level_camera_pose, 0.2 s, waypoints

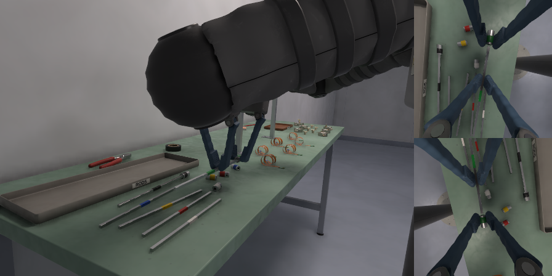R 91 186 763, -14 97 -21, -84 -1 55, 15. L 37 186 680, 11 98 18, 84 0 -55, 4. Camera 1067, 1 18 98, 100 -4 0
R523546441486597479416499555015 L509547420511598518584500445004

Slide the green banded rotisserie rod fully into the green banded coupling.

R522547439486597479416499555000 L509546420511598518584500445002
